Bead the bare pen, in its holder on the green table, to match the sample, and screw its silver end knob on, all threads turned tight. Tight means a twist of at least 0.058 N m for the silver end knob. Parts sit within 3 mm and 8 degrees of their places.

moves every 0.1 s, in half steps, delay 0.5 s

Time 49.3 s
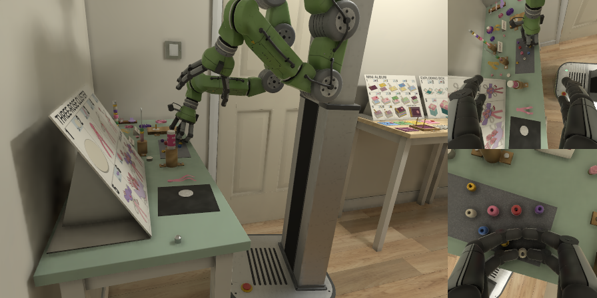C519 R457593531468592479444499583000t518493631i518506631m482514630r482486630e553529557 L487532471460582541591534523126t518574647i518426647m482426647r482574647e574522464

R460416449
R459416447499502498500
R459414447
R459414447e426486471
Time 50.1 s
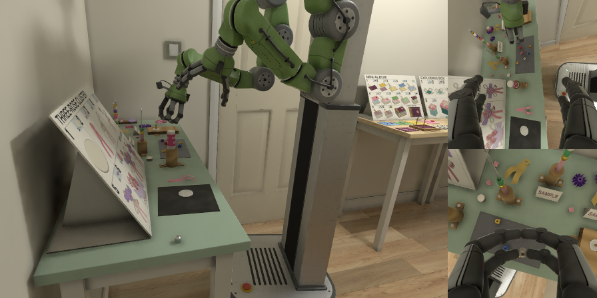C519 R447568519467592480446499584000t518492630i518505630m482513630r482487630e539527554 L487532471460582541591534523126t518574647i518426647m482426647r482574647e574522464

R466486452e458480472
R482494474e479490486
R494498492e493496495
R500498500e498500501
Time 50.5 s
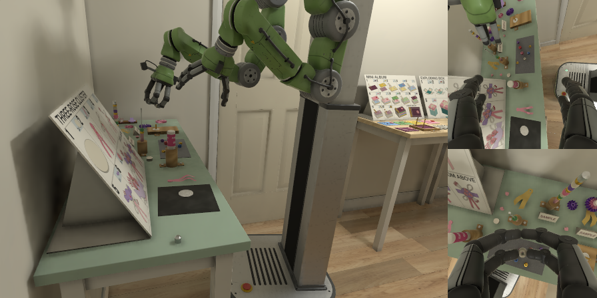C519 R437551507467592479447500585000t518492630i518505630m482513630r482487630e523523546 L487532471459582541591534523126t518574647i518426647m482426647r482574647e574522463

Re501500502
hold
hold
Rt500501499i500498498
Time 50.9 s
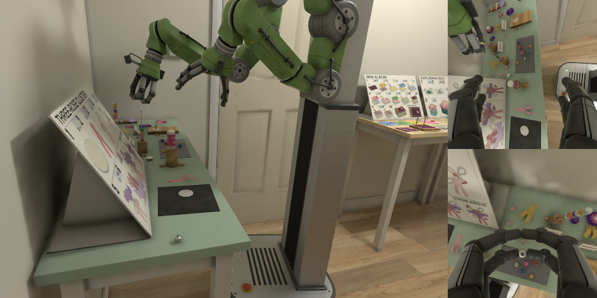C519 R428547496468592480447500585000t518492630i518505630m482513630r482487630e513519540 L486532471460582541591534523126t518574647i518426647m482426647r482574647e574522464

hold
R499504498
R495512496i500498499
R494518497
